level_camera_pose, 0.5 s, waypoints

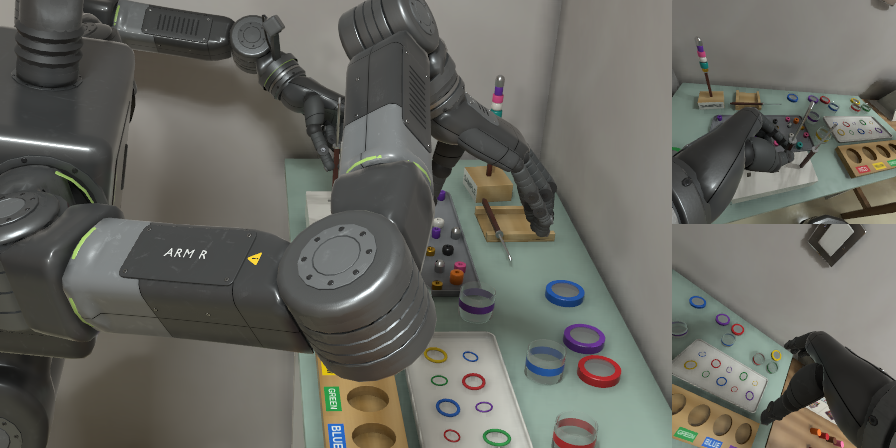R 164 529 987, 0 100 0, 100 0 7, 96, tips 15 -12 123, 21 106 124, 4 106 125, -13 107 122, -28 104 102. L 27 688 1428, 10 65 -76, -99 -2 -15, 0, tips 15 -39 125, 16 -57 126, 7 -44 66, -10 -42 59, -22 -40 54. Base. Camera 1584, 2 48 88, 100 -4 0
R541632497500600500600500507096t500500500i500500500m500500500r500500500l500500500 L507672607510565424401498485000t500500500i500500500m500500500r500500500l500500500 B500500500

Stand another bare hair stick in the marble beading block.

L507677607t501492498i501508497l501500501
